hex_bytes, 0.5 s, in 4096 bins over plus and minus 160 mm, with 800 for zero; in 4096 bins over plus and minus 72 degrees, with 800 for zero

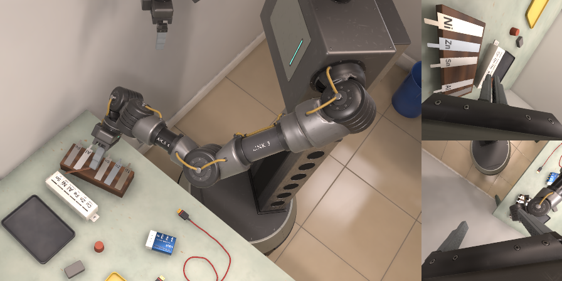R 34 989 884, 0 100 0, 17 0 -99, 110. L -104 1317 637, -36 71 -61, -23 -70 -68, 5. Camera 1436, 15 86 49, 98 -18 0

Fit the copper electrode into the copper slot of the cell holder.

800800800800800800000916ACF9027BB7BDDA8FF6
